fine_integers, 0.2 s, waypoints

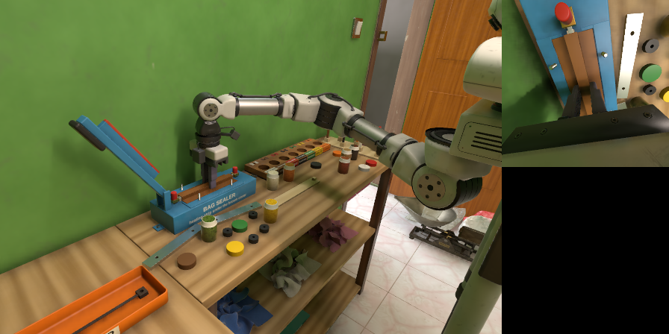R 768 235 72, 1 -1 -100, -100 -1 -1, 18. Base. Camera 149 743 495, 61 -67 -42, -73 -68 4
76832,23495,7175,22312,-22100,207,1764,0,0,0

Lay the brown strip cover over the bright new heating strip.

76832,23495,6976,22292,-22100,163,2767,-27,-38,-4
